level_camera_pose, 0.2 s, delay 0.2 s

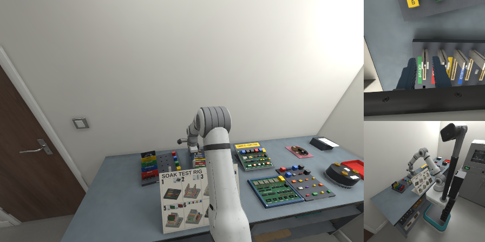R 70 651 631, 0 100 0, -16 0 99, 26. Base. Camera 791, 0 49 87, 100 0 0
R518663408500600500484500599026 B500500500

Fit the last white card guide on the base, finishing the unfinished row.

R494664399500600500476499597026
